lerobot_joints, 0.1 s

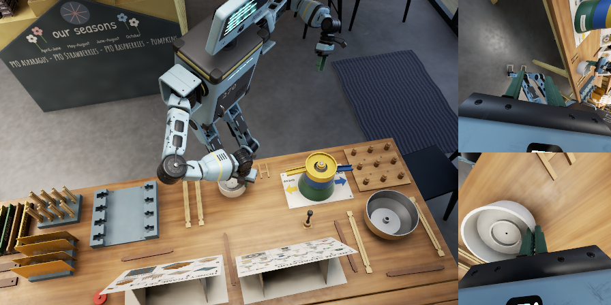R joints 96 59 -112 122 -112 67 138, 352 -271 42, 0 0 -100, 93 36 0, 4. L joints 122 108 -108 124 113 -71 13, 301 406 217, 17 -53 -83, -3 -84 54, 42. Torso joints 477. Base. Camera 895 -836 1469, -41 38 -83, 76 65 -8
{"right_j1.pos": 96.3, "right_j2.pos": 58.8, "right_j3.pos": -111.9, "right_j4.pos": 122.4, "right_j5.pos": -112.4, "right_j6.pos": 67.5, "right_j7.pos": 138.3, "right_grip.pos": 4, "left_j1.pos": 122.2, "left_j2.pos": 108.3, "left_j3.pos": -108.5, "left_j4.pos": 124.2, "left_j5.pos": 113.3, "left_j6.pos": -71.4, "left_j7.pos": 12.6, "left_grip.pos": 38, "t1.pos": 476.5, "forward.pos": 0.0, "left.pos": 0.0, "turn_left.pos": 0.0}

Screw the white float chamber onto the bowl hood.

{"right_j1.pos": 98.7, "right_j2.pos": 60.3, "right_j3.pos": -110.1, "right_j4.pos": 124.9, "right_j5.pos": -109.6, "right_j6.pos": 70.4, "right_j7.pos": 137.9, "right_grip.pos": 0, "left_j1.pos": 122.2, "left_j2.pos": 108.3, "left_j3.pos": -108.5, "left_j4.pos": 124.1, "left_j5.pos": 113.3, "left_j6.pos": -71.4, "left_j7.pos": 12.6, "left_grip.pos": 38, "t1.pos": 476.6, "forward.pos": 0.0, "left.pos": 0.0, "turn_left.pos": 0.0}
